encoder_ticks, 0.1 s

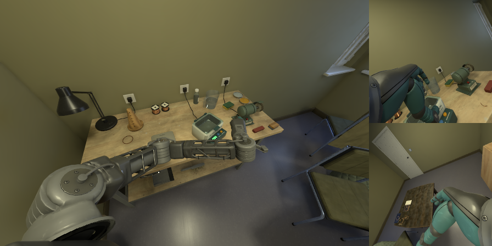R joints 46 120 -14 140 -101 88 -8, 391 -458 526, 86 -6 -50, -27 -89 -37, 96, tips 15 -12 123, 21 106 124, 4 106 125, -13 107 122. L joints 45 26 -46 93 -23 -96 82, 677 278 255, 44 35 -83, -49 -68 -55, 40, tips 15 -9 116, 15 -85 118, 6 -43 74, -10 -40 67. Torso joints 477. Base. Head 57 47. Camera 204 67 762, 37 57 -73, 84 -55 0
2569,3413,1887,3640,899,3051,1954,96,15,-12,123,21,106,124,4,106,125,-13,107,122,2556,2343,1527,3104,1789,951,2978,40,15,-9,116,15,-85,118,6,-43,74,-10,-40,67,477,0,0,2048,2696,2580

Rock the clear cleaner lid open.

2570,3413,1886,3640,900,3051,1954,96,15,-12,123,21,106,124,4,106,125,-13,107,122,2579,2307,1488,2971,1708,953,3018,40,15,-9,116,15,-85,118,6,-43,75,-10,-40,67,477,0,0,2048,2695,2580
